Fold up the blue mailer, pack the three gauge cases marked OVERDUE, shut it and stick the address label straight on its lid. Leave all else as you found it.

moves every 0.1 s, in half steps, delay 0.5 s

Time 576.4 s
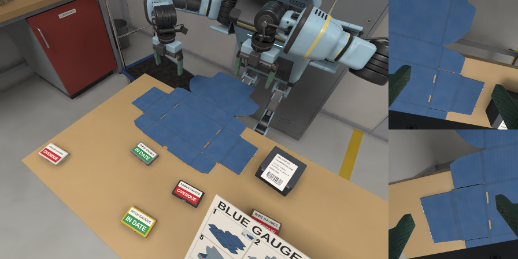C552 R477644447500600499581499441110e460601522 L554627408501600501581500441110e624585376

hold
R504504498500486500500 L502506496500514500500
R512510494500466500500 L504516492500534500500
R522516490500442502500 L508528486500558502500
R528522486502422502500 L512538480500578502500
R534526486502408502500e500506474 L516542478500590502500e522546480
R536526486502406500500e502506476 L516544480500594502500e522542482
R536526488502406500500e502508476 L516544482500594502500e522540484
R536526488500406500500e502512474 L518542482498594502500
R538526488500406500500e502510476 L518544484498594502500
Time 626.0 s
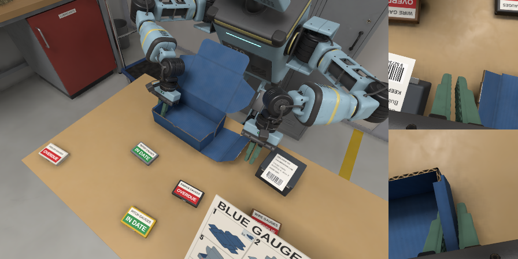C552 R469675407473593474422495562012e449603487 L549662344477590464422505562008e639614367

L452444534500500498532
L456452532
L456460532500500500522
L454470532
L448480536e442480504
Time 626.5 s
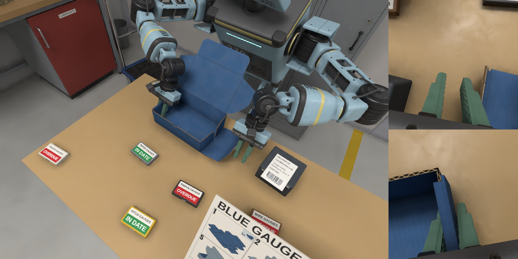C552 R469675407473593474422495562012e449603487 L541663349476590464422505562028e632613366

L442492542e438482507
L436502547e430492509
L440516542e434504509
L448528534e444508508
L464544522e462514506
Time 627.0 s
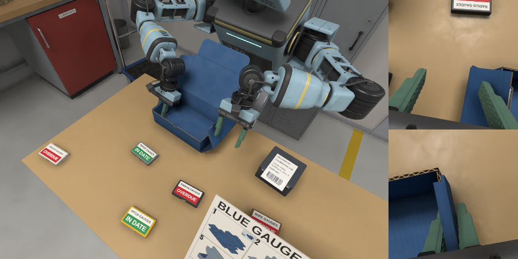C552 R469675407473593474422494562012e449603487 L529651359477590464422505562071e618607366

L478554514
L490556504
L498554498
L506552492
L512548488
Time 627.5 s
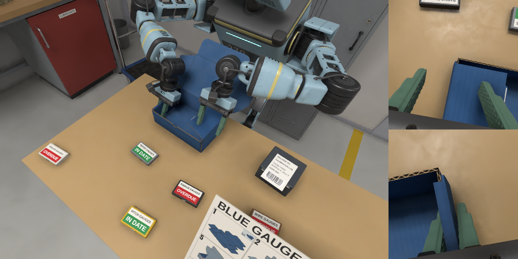C552 R469675407473593474422494562012e449603487 L515652371477590463422505562071e601605368

L516542484
L516536484500500500460
L502524496500500498460
L486518508500500498461
L490520504
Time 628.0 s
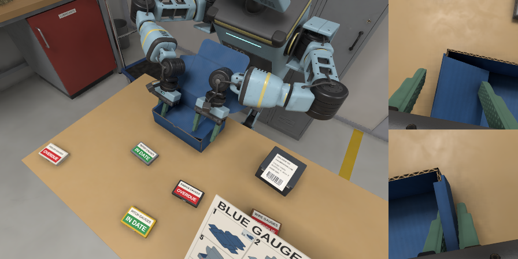C552 R469675407473593474422494562012e449603487 L512665373477590464422505562072e599612368

L502526496
L508522492
L510514488500500498490
L512512486500500498490
L510514486498500498490
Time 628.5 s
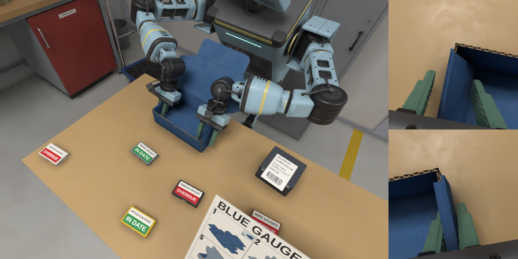C552 R469675407473593474422494562012e449603487 L513672372476590464422505563041e600616367

L510512488498500498490
L506514488498502500490
L506512490496502500490
L504512490496500498491
L504512492496500498492
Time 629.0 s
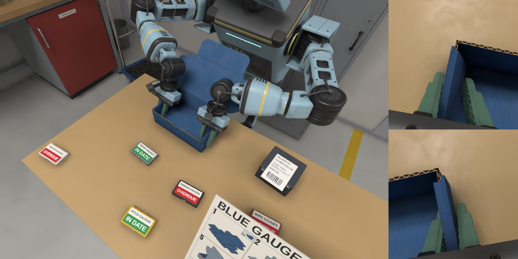C552 R469675407473593474422494562012e449603487 L514674372477591465422504562026e601617367

L502512492496502498492
hold
L500510494
hold
hold
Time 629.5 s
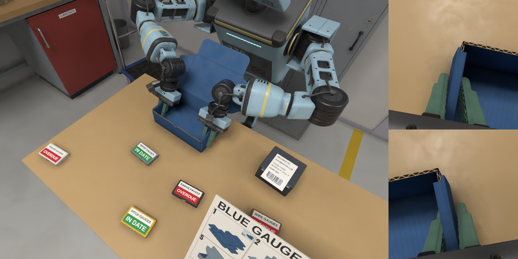C552 R469675407473593474422494562012e449603487 L515675371477591466422504562015e602617367

hold
hold
hold
hold
L498510496496500498490
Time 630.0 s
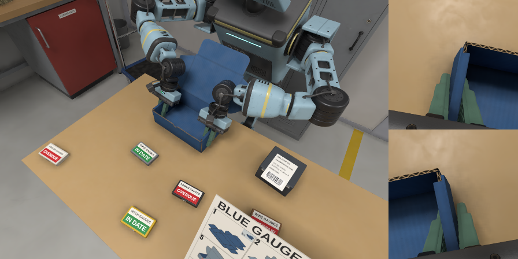C552 R469675407473593474422494562012e449603487 L515675371477591466422503562011e602618367

hold
hold
L498516496494500496505
L500522494
L500528494
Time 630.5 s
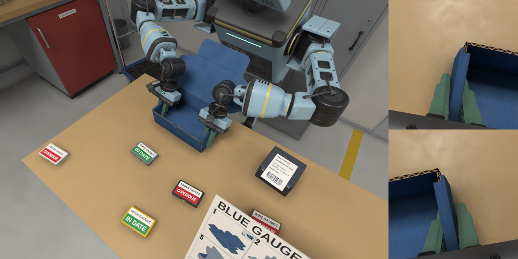C552 R469675407473593474422494562012e449603487 L515675371477591466422503563010e602618367

L500536494494500496500e490506502
L502544492494500494500
L504548492492500494509
L504550490492500494500
L504548488490500496506
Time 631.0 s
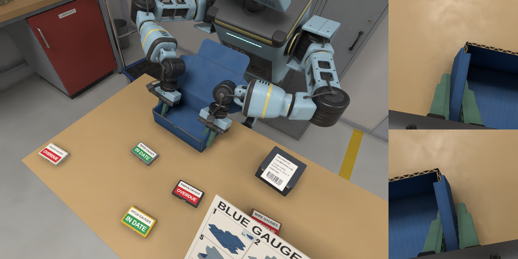C552 R469675407473593474422494562012e449603487 L515675371476591466422503563010e603618367

L504548486
L504550486488500498500
hold
L504552486
hold
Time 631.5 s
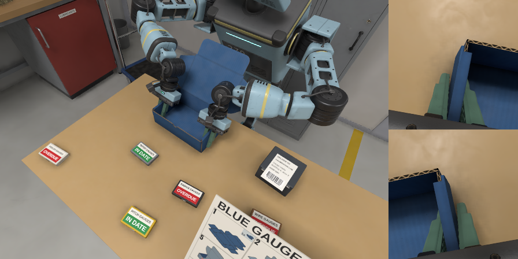C552 R469675407473593474422494562012e449603487 L516676371479592467422505563013e601617367

hold
hold
R492510494496504516522 L500524488488498500522
R494494492 L498496490
R494472492 L494468492
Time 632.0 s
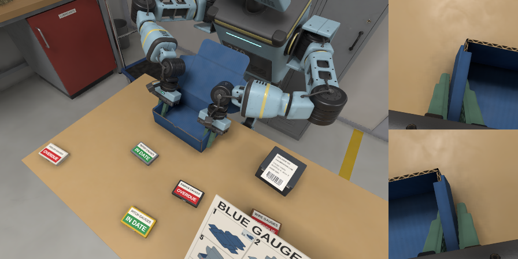C552 R469675407473593474422495562012e449604486 L516677371480592467423506563012e601617367

R496450496498504508540e508468500 L494438492
R498420504506504496540e506456510 L502406494
R502402514514502484540e504454516 L512392484
R500410538520502476540 L528408456500498502500
R497430566522502472533 L543440424504494502540
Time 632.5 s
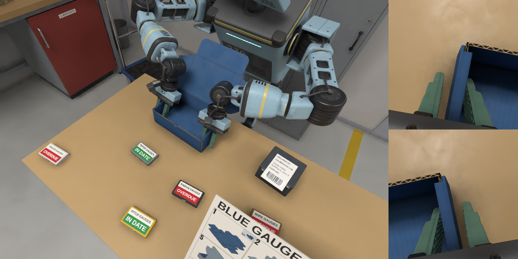C552 R469674407471592474422492562033e450603486 L516676370482592466422508563033e600617367

R493462590522500472500 L555472404506494500540
R493486602522500474500e480506542 L561488397506494500540e566502493
R495500588518500478500e477506562 L561500395504494502540e560506496
R497502564512500484500 L561502393504494502540e554508500
R498502534 L561502395504494502500e542512498
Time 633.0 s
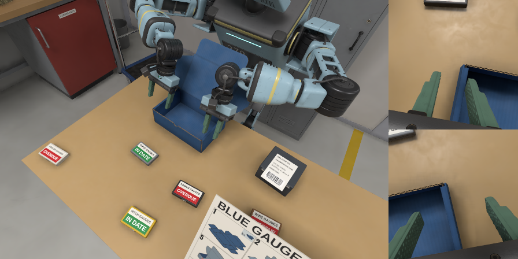C552 R469654410478596483423494563091e450593490 L518654365480590462422509562034e605606367

L563502395504492500500e534510500
L561502395504492502500e524506500
L561504393504494502500e514506500
L561510395504494500500e504506500
L559520402504494500500
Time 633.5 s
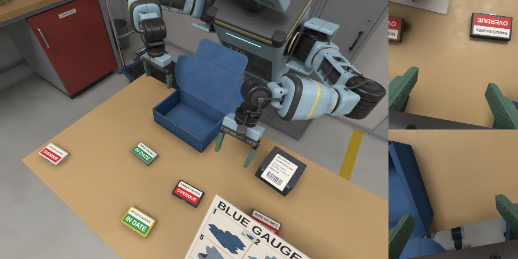C552 R467649432499600498422500562110e444593506 L534650338481592466418505557099e621607366

L543556426504494502500
L526586454
L512586478500498500500
L504564494
L500534500
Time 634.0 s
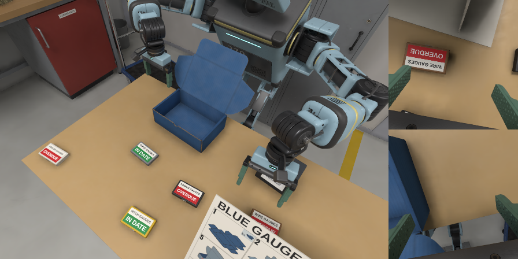C552 R467649434499600500422500562110e444594507 L550651309482593469415502552110e626609366

hold
hold
hold
hold
R500500500
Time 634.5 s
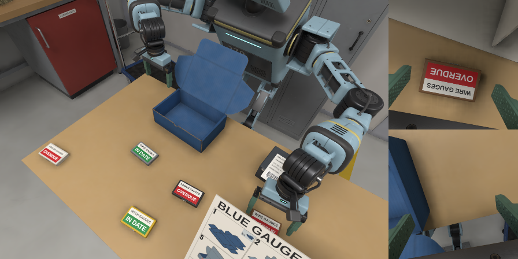C552 R467649433499600500422500562110e444594507 L557668298482594470413500550110e625617365

R500498504 L500500502
R502498506 L502498506
R502498504
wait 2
L498502500
L500516498
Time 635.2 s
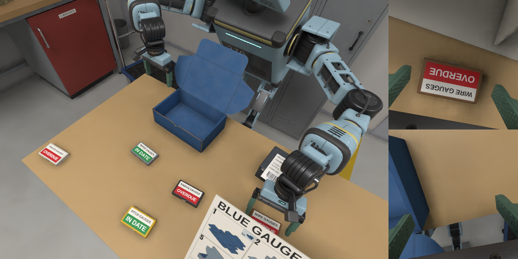C552 R467649434499600500422500562110e444594507 L557670298483594470413500550110e625618365

L500530498
L500538498
L500536500
L500528500
L500518500
L500508500
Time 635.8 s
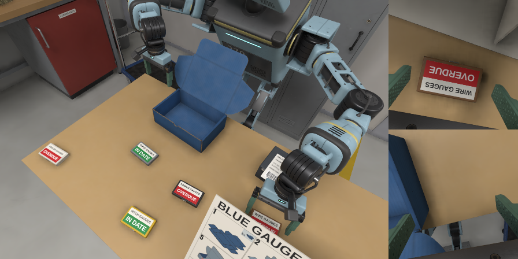C552 R467649434499600500422500562110e443594508 L557671298482594470413500550110e626618365

hold
L500500500500500500460
L500500500500500500460
L500500500500500500460e500492500
L500500500500500500460
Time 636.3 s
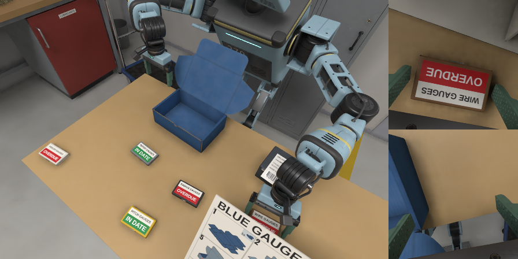C552 R467649434499600500422500562110e443594508 L557679298483594470413500550110e625622365

L500500500500500500490
L500500500500500500490
L500500500500500500490
hold
hold
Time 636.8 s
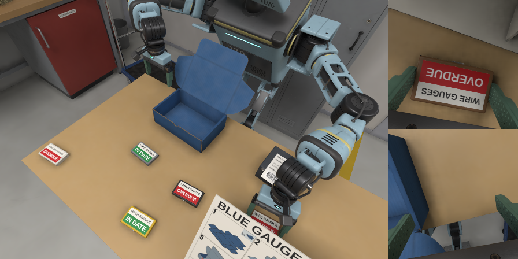C552 R467649434499600500422500562110e443594508 L557679298482594470413500550096e626621365

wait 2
L500472500
L500440502
L498406506
L492390516
L472400544500502500500e498454500
L453428574502506500500e498462502
L443458594500506500500e498474500
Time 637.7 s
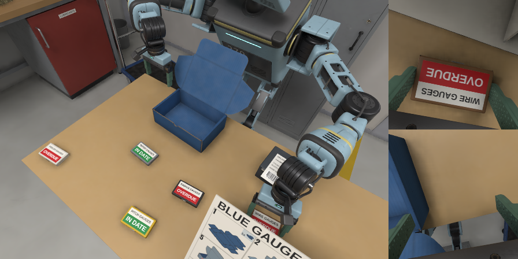C552 R467649434499600500422500562110e443594508 L557675298483594470413500550096e626620365

L437480603500506500500
L437496605
L433492605502506500500
L433494607502506500500
L433494607500506500500e458486502
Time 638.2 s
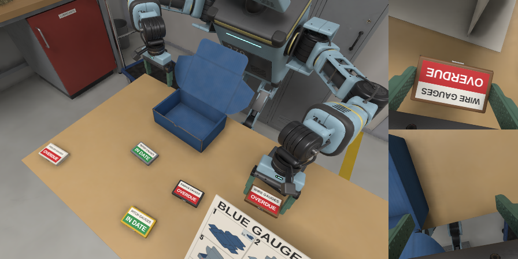C552 R467649434499600500422500562110e443594508 L550652310482594471415500552096e626610365

L433496609500506500500e450486502
L435494607500506500500e446488504
L435496605502506500500e436484509
L435494605500506500500
L435494607500506500500
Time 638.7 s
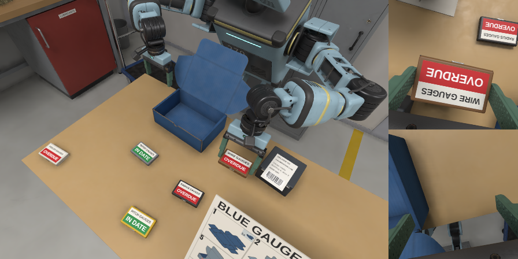C552 R467649434499600500422500562110e443594508 L533650338481594472417500556096e621608365

L437492603500506502500
L451496582
L466498556502502500500
L482498528
L494498508500502500500
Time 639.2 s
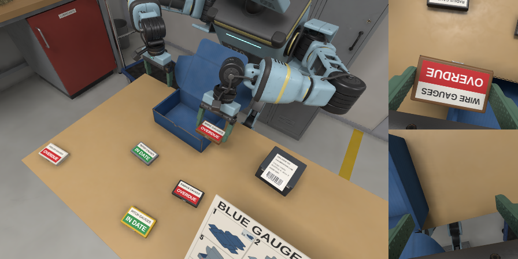C552 R467649434499600500422500562110e443594508 L516648367479594472420500560096e605604367

hold
L502500498
L498502502
L488508516
L476518532e468500512
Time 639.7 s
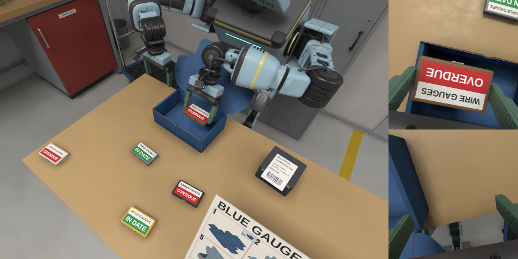C552 R467649434499600500422500562110e443594508 L506647383479594474422500562096e591602371

L464534548e454506518
L460548554e446516520
L470572542e460532514
L482582524
L494594510
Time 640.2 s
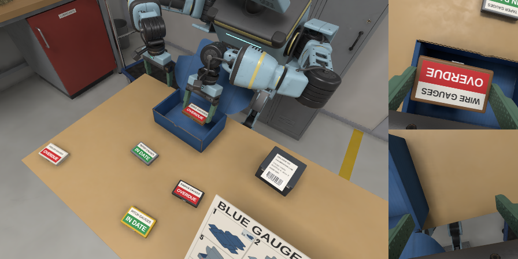C552 R468649434499600500422500562110e443594508 L505649385478594473422500563096e590603372

L498588502
L500562500500498500500
L500534500
L500512500
L500506500500500500515
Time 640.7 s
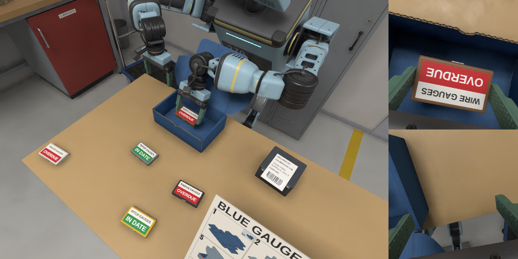C552 R467649434499600500422500562110e443593508 L497666395478594473422500563096e579609376

L500504500
hold
hold
hold
hold
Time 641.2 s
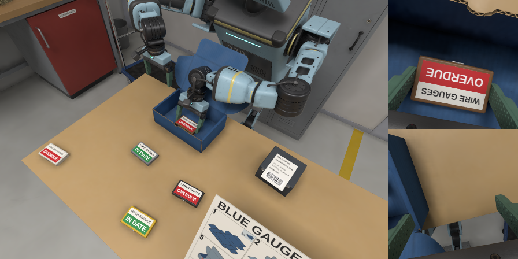C552 R467649434499600500422500562110e443593508 L497678396478594473422500562098e578617376

L500472500
L500440498
L500406494e506448500
L502394482498498502500e512436500
L502406448496496504500e522450494
L503434412494494504500e530470490
L505464388494492502500
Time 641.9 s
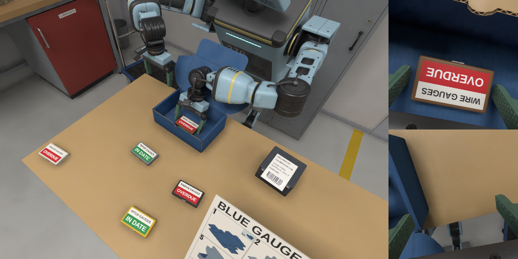C552 R467649434499600500422500562110e443594508 L497677396479594473422500562110e578616376

L505484378494492504500
L505498376494494504500
L505500376492494504500
L503498376492492504500
L503500376492492506500
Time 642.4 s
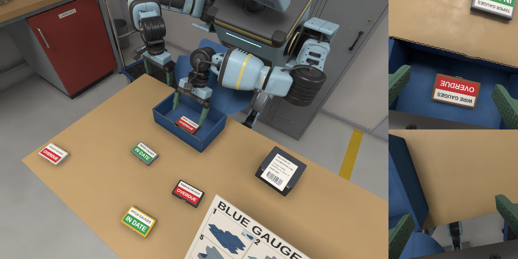C552 R467649434499600500422500562110e443593508 L497653385477593470420500560110e583604375

L503506376492492506500e498506500
L505516380492492504500
L501544404494494504500
L499576434494496504500
L500578466
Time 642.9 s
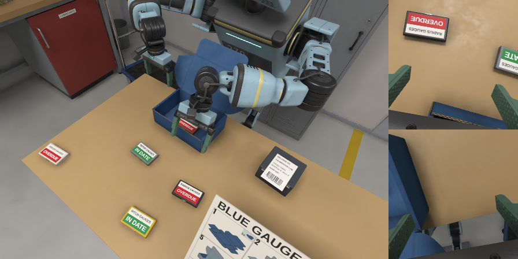C552 R467649434499600500422500562110e443594508 L498651352477590463416500554110e589606372

L500562490
L498534502
hold
hold
hold
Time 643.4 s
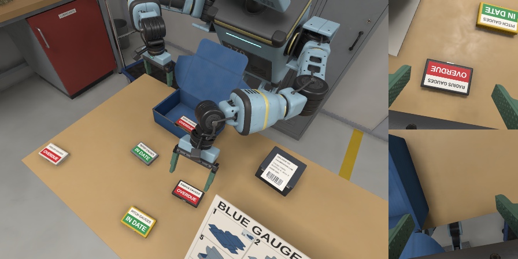C552 R467649434499600500422500562110e443593508 L499661324476587457413500549110e586613372

L498514498
L496530496500502500500
L498540496
L500536498
L500528500
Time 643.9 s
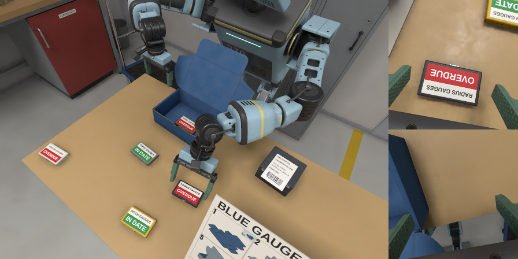C552 R467649434499600500422500562110e443593508 L499669323475586456413500549110e586617372

L500516500
L500508500
hold
hold
L500500500500500500460
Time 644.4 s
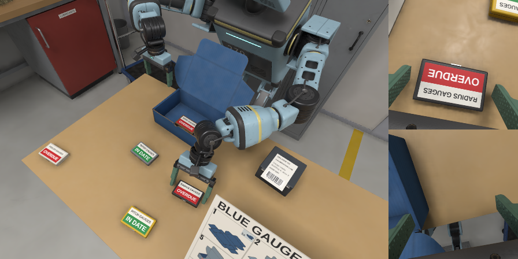C552 R467649434499600500422500562110e443593508 L498676322475587457413500550110e585621372

L500500500500500500460
L500500500500500500460
L500500500500500500490
L500500500500500500490
L500500500500500500490
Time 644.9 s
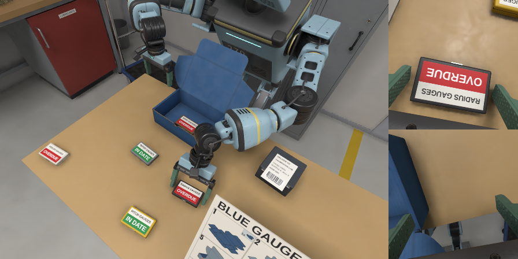C552 R467649434499600500422500562110e443593508 L498678322475586457413500550110e585622373

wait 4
L500470500
L500436502e506460498
L502398508500502500500
L504384524500504500500
L508400560500506500500
L515430598500508500500
L519460620502508500500e544468488
